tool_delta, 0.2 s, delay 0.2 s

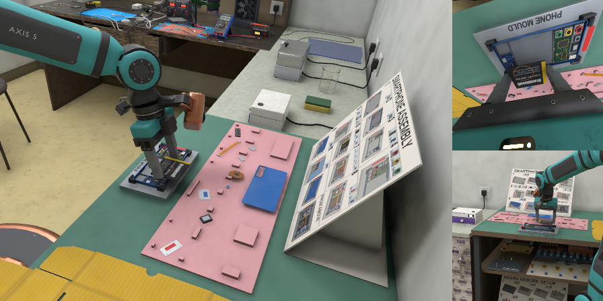R -97 470 639, 26 96 -9, 30 0 95, 73. Camera 523, 5 55 83, 100 -9 0

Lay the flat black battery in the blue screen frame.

R536518499499501499497
